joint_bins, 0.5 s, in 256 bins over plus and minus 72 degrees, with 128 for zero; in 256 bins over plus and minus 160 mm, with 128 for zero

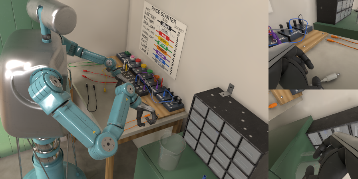R joints 50 32 -54 117 12 -103 35, 502 -199 134, 7 -42 -91, 99 16 0, 12, tips 18 28 107, 17 66 108, 6 44 75. L joints 27 51 -40 97 83 -40 10, 465 190 32, -18 -58 -80, -96 29 0, 12, tips 17 -28 106, 17 -66 108, 6 -43 74. Torso joints 316. Base. Camera 153 -1061 994, 24 78 -58, 97 -23 9

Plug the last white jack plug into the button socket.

128 128 128 128 128 128 128 31 128 128 128 128 128 128 128 128 128 127 127 127 129 124 130 132 33 128 128 128 128 128 128 128 128 128 128 128 128 128
